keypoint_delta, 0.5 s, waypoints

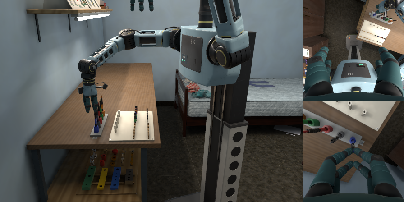R -306 477 1161, 0 100 -1, 44 -1 -90, 0, tips 19 -8 131, 19 8 132, -19 6 130, -19 -7 131. L -39 -6 1007, 0 100 0, -32 0 95, 112, tips 19 66 131, 19 -66 131, -19 -66 131, -19 66 131. Base. Camera 614, 0 35 94, 100 0 0

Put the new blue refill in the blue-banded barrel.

R500502501500499499500499499t500501499i500498499m500498500r500501500 L500500500500500500500500500
